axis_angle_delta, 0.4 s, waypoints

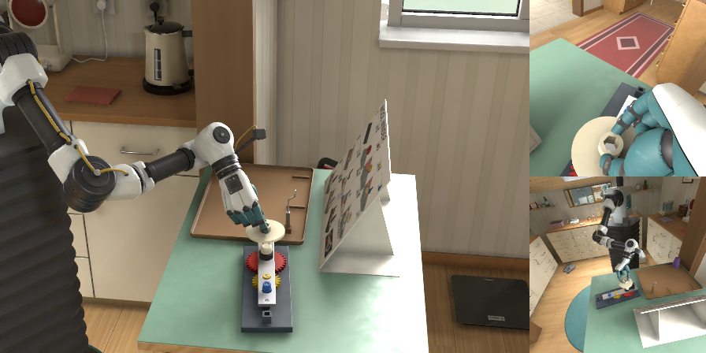R 355 -612 135, 33 -29 -90, -59 -80 4, 12, tips 15 28 124, 16 65 125, 6 45 63, -10 43 56, -22 42 51. Base. Camera -685 -1694 1130, 60 62 -50, 72 -69 0

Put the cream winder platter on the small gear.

position: -6.6 -7.3 -1.4; rotation: 0.01 0.00 -1.00 18.7; gripper: 0.0; thumb: 0.1 1.6 -0.5; index: 0.2 -1.6 -0.5; middle: 0.0 0.0 0.0; ring: 0.0 0.0 0.0; little: 0.1 0.0 0.0
base: 0.0 0.0 0.0
